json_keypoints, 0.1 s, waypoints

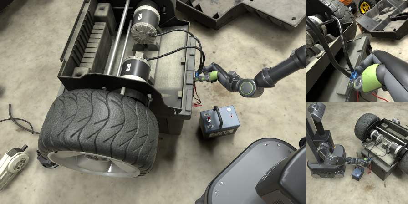R 529 -127 312, 61 70 -37, 69 -70 -17, 8, tips 16 32 114, 21 62 112, 7 51 61, -12 48 55, -26 45 51. Camera 172 295 1119, 42 -23 -88, -63 -77 -10
{"arm": {"points": [455.4, -210.3, 356.7, 519.2, -116.7, 314.6, 538.8, -136.6, 309.7], "thumb": [15.7, 31.8, 114.4], "index": [21.4, 62.1, 112.3], "middle": [6.7, 50.5, 61.4], "ring": [-11.8, 47.9, 54.9], "little": [-25.9, 45.2, 51.2]}}

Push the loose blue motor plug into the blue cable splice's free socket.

{"arm": {"points": [454.9, -210.5, 357.1, 522.0, -120.1, 314.2, 535.8, -134.1, 311.0], "thumb": [20.6, 58.7, 104.4], "index": [21.4, 46.3, 106.9], "middle": [6.8, 50.6, 61.4], "ring": [-11.8, 47.5, 55.0], "little": [-25.7, 45.2, 51.2]}}
